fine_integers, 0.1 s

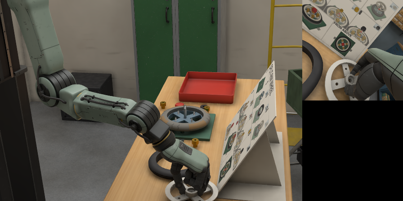R 617 -40 28, -1 0 -100, 96 27 0, 17, tips 20 30 148, 21 78 150, 8 54 76, -13 52 68. Camera 1049 -1080 804, -42 81 -41, 89 45 -5
61689,-4028,2780,-19004,-24941,14,1667,2008,3022,14840,2078,7837,15020,804,5362,7593,-1336,5212,6779

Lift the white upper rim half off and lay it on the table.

61637,-3959,1993,-19057,-24972,5,183,2205,5406,14192,2416,5558,14272,801,5298,7626,-1334,5151,6770
